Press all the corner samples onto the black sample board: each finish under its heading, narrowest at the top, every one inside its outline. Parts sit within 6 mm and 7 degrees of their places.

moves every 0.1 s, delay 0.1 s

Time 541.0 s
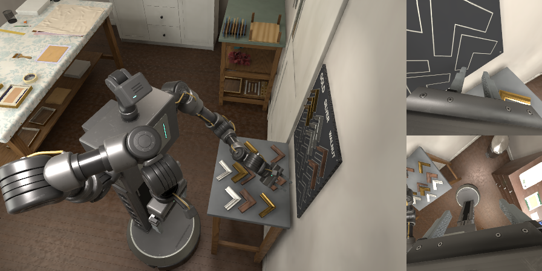C552 R477684324500600500451500413110e412620314 L599791397577557471439553441037e525778481

L482565500505500530500
L480556500505500530500
L479546501504500531500
L479536502503500529500
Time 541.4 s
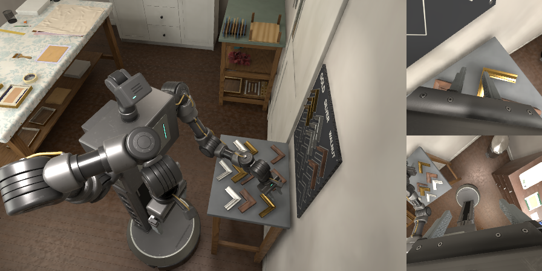C552 R476684324500600500451500413110e412620314 L591819397541588477421522443037e506788453

L482525502502500525500
L488515502501500519500
L495507501501500510500
hold
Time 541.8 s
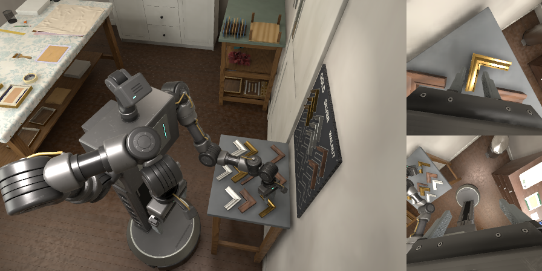C552 R477684324500600500451500413110e412620314 L585827398515596478417500444037e507785443

L500499501500500500500
L500499501
hold
hold
